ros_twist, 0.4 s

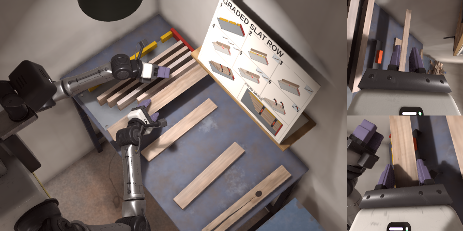R 550 72 151, 79 43 -43, 1 -71 -71, 53. L 677 143 196, 77 -44 -45, 1 -71 70, 23. Camera 171 -643 1800, 24 35 -91, 79 -61 -3

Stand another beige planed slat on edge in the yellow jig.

right_twist: {linear: {x: 0.000, y: 0.000, z: 0.000}, angular: {x: 0.00, y: 0.00, z: 0.00}}
right_gripper: {position: 0.042}
left_twist: {linear: {x: -0.002, y: -0.060, z: -0.059}, angular: {x: -0.01, y: 0.03, z: 0.00}}
left_gripper: {position: 0.034}
